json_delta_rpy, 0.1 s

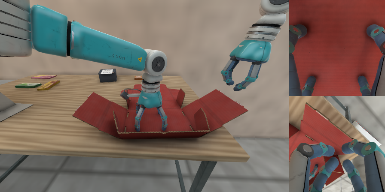R 479 -297 938, 2 12 -99, -99 12 -1, 23, tips 0 -14 120, 19 0 121, 0 23 123, -6 0 113. L 486 -33 794, 0 0 -100, 70 71 0, 113, tips 0 63 123, 63 0 123, 0 -63 123, -63 0 123. Base. Head -2 28. Camera 166 -3 1067, 88 -3 -47, -3 -100 0

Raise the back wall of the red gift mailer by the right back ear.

{"right": {"position": {"x": 12.7, "y": 10.9, "z": 1.6}, "rotation": {"roll": -0.9, "pitch": -0.1, "yaw": -3.8}, "grip": 0.28, "thumb": {"thumb_x": 0.0, "thumb_y": -1.6, "thumb_z": 0.1}, "ring": {"ring_x": -13.9, "ring_y": 0.0, "ring_z": 7.1}}}
